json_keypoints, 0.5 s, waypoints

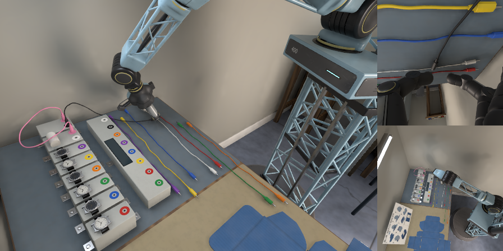R 700 -154 46, -33 -34 -88, 44 -88 17, 25, tips 0 -25 158, 30 125 157, 0 23 160, -30 125 157. Base. Camera 756 662 612, -22 -76 -61, -97 21 9
{"arm": {"points": [740.3, -113.4, 151.3, 690.4, -133.7, 41.8, 710.5, -173.5, 49.3], "thumb": [0.0, -25.5, 158.2], "index": [30.3, 124.6, 156.9], "middle": [0.0, 23.0, 160.1], "ring": [-30.3, 125.1, 156.6]}, "base": [0.0, 0.0, 0.000]}

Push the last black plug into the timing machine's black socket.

{"arm": {"points": [734.1, -110.6, 134.8, 681.3, -132.2, 26.8, 702.5, -171.4, 33.7], "thumb": [0.0, -25.6, 158.1], "index": [30.3, 125.0, 156.8], "middle": [0.0, 22.9, 160.0], "ring": [-30.3, 124.9, 156.8]}, "base": [-0.2, 0.0, 0.000]}
